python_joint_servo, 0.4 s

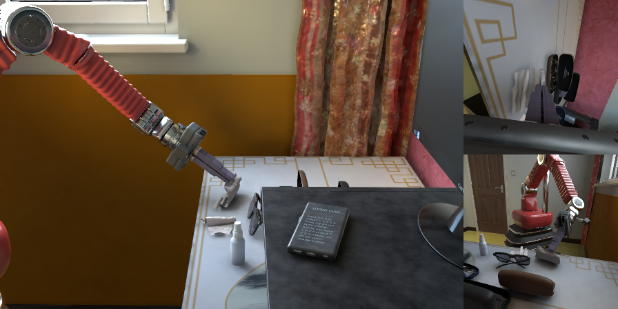R joints -84 52 86 -89 46 39, 294 733 812, 76 37 -53, 47 24 85, 2. Camera 1230 -202 1441, -65 65 -39, 71 70 -1
arm.servo_j([-1.468, 0.913, 1.506, -1.553, 0.807, 0.673])
arm.gripper.move(0.002)

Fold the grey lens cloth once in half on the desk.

arm.servo_j([-1.459, 0.876, 1.557, -1.462, 0.711, 0.589])
arm.gripper.move(0.000)
